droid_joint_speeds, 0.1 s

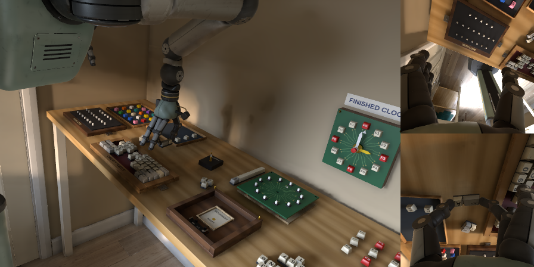R joints 94 18 -123 97 -58 2 -2, 491 -90 873, -2 0 -100, -98 18 2, 43, tips 0 -32 145, 23 89 139, 0 28 146, -23 86 142. L joints -37 137 27 117 -55 23 -120, 476 321 1082, 0 0 -100, 0 -100 0, 126, tips 0 76 145, 23 -74 147, 0 -74 147, -23 -74 147. Torso joints 810. Base. Camera -318 -627 1317, 82 41 -39, 49 -86 12

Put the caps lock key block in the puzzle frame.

[-0.11, -0.06, 0.29, 0.13, -0.24, -0.14, 1.23, 0.77, 0.000, 0.000, 0.000, 0.000, -0.024, 0.013, 0.000, 0.000, 0.000, 0.000, 0.000, 0.000, 0.00, 0.00, 0.00, 0.00, 0.00, 0.00, 0.00, 0.00, 0.000, 0.000, 0.000, 0.000, 0.000, 0.000, 0.000, 0.000, 0.000, 0.000, 0.000, 0.000, 0.000, 0.000, 0.000, 0.00]
